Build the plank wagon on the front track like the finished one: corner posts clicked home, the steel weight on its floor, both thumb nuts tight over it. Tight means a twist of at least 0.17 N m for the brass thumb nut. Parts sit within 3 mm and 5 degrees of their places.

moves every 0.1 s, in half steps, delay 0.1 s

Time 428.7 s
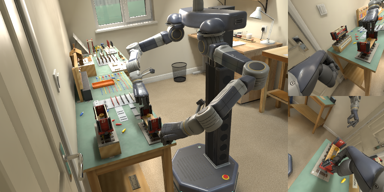C526 R484649524501600497527497404000t514538624i523553626m507553625r490543556l478542551e473595627 L509644436487592537595523477000t521456581i517452625m506456574r490460566l478461560e599589455

hold
hold
hold
Rt501508498i500497499m499496498
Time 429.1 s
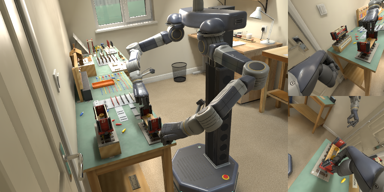C526 R484649524501600497527497404000t514538624i523553626m507553625r490543556l478542551e473595627 L509644436487592537595523477000t521456581i517452625m506456574r490460566l478461560e599589455

Rt500503499i500499499m500498499
Rt500499500i500501500m500501500
Rt500498500i499502500m500502500
Rt500497500i500503500m500504500
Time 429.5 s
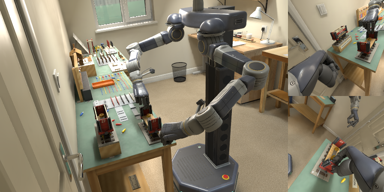C526 R484649524500600497527497404002t514536624i524553626m507554626r490543556l478542551e473595627 L509644436487592537595523477000t521456581i517452625m506456574r490460566l478461560e599589455

Rt500496500i500505500m500504500
Rt500494500i500508500m500508500r500498504l501498503
Rt500497500m500506500r500499503l501497505
Rt501499500i500504500r500498507l500499503
